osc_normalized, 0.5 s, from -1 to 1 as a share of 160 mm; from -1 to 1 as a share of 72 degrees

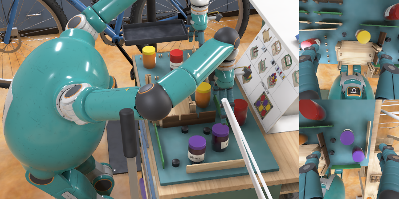R 503 -264 1087, 0 0 -100, 0 -100 0, 126, tips 0 -75 146, 12 74 147, -12 74 147. L 497 48 1111, 0 0 -100, 0 -100 0, 126, tips 0 75 145, 12 -74 147, -12 -74 147. Base. Camera 177 -1278 1935, 8 78 -62, 99 -13 -4

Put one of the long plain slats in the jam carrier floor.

[0.014, -0.140, -0.012, -0.016, 0.000, 0.000, -0.58, 0.000, 0.102, -0.001, 0.000, -0.116, -0.001, 0.000, -0.116, -0.001, 0.019, 0.099, 0.001, 0.032, 0.004, 0.138, -0.58, 0.000, -0.103, 0.003, 0.000, 0.121, 0.003, 0.000, 0.120, 0.003, 0.000, 0.000, 0.000]
